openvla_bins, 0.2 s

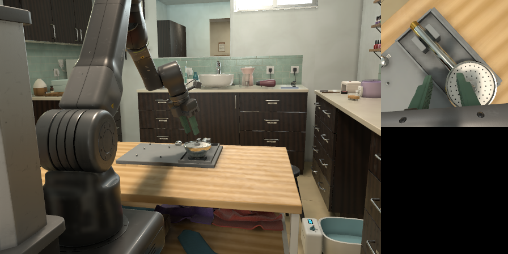R 4 12 1190, 31 87 39, 64 11 -76, 38. Base. Camera 360, -2 -98 -20

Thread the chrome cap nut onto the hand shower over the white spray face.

116 129 159 114 106 138 87 128 128 128
